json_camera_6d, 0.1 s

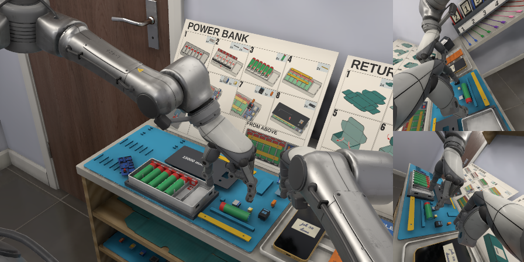R 172 120 796, -9 65 75, -27 -74 61, 0, tips 23 48 87, 19 52 135, 7 47 80, -11 44 72. L 64 114 820, 0 85 53, -87 -26 41, 48, tips 11 -7 134, 17 -95 135, 7 -47 80, -11 -43 71. Base. Camera 604, 0 -85 -53
{"right": {"position": [0.172, 0.120, 0.796], "rotation": [-0.959, 0.149, -0.239, -0.268, -0.743, 0.614], "gripper": 0.000, "thumb": [0.023, 0.048, 0.087], "index": [0.019, 0.052, 0.135], "middle": [0.007, 0.047, 0.080], "ring": [-0.011, 0.044, 0.072]}, "left": {"position": [0.064, 0.114, 0.820], "rotation": [-0.485, 0.461, -0.743, -0.875, -0.255, 0.412], "gripper": 0.048, "thumb": [0.011, -0.007, 0.134], "index": [0.017, -0.095, 0.135], "middle": [0.007, -0.047, 0.080], "ring": [-0.011, -0.043, 0.071]}, "base": [0.000, 0.000, 0.000]}

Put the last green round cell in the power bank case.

{"right": {"position": [0.192, 0.120, 0.789], "rotation": [-0.982, 0.105, -0.157, -0.183, -0.729, 0.660], "gripper": 0.000, "thumb": [0.023, 0.047, 0.086], "index": [0.018, 0.052, 0.135], "middle": [0.006, 0.047, 0.081], "ring": [-0.011, 0.044, 0.072]}, "left": {"position": [0.077, 0.133, 0.823], "rotation": [-0.494, 0.461, -0.737, -0.869, -0.255, 0.423], "gripper": 0.048, "thumb": [0.012, -0.007, 0.134], "index": [0.017, -0.096, 0.135], "middle": [0.007, -0.047, 0.080], "ring": [-0.011, -0.043, 0.071]}, "base": [0.000, 0.000, 0.000]}
